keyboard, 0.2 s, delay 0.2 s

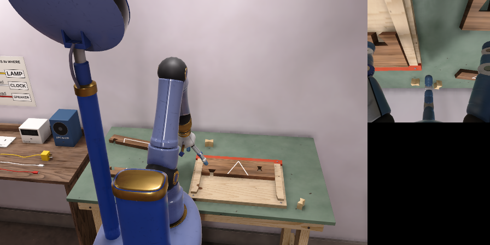R -15 957 1357, 7 95 30, -76 -15 63, 142, tips 0 -106 131, 92 54 132, -21 12 147. Base. Camera 1051, -2 50 86, 100 3 0

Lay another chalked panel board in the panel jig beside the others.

> a48 f4 s4 k1
